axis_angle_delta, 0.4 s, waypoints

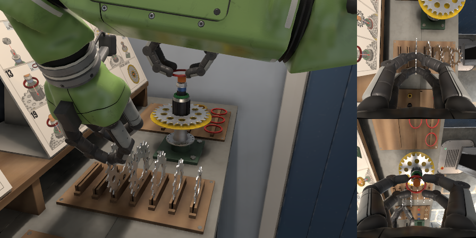R 516 -73 155, 0 0 -100, -100 0 0, 24, tips 18 -22 130, 18 18 130, -18 18 130, -18 -20 131. L 576 100 90, 0 -47 -88, -100 1 0, 0, tips 18 4 145, 18 -7 146, -18 -7 145, -18 5 145. Base. Camera 397 435 300, 22 -89 -41, -97 -24 2

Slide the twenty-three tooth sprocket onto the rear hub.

right position: -0.1 0.1 -3.6; rotation: 0.89 -0.45 0.08 0.4; gripper: 0.9; thumb: 0.0 0.0 -0.1; index: 0.0 -0.3 -0.2; middle: 0.0 -0.5 -0.2; ring: 0.0 0.6 -0.3
left position: 0.0 0.0 0.0; thumb: 0.0 -2.0 -1.1; index: 0.0 2.9 -1.8; middle: 0.0 2.9 -1.7; ring: 0.0 -2.9 -1.8
base: 0.0 0.0 0.0
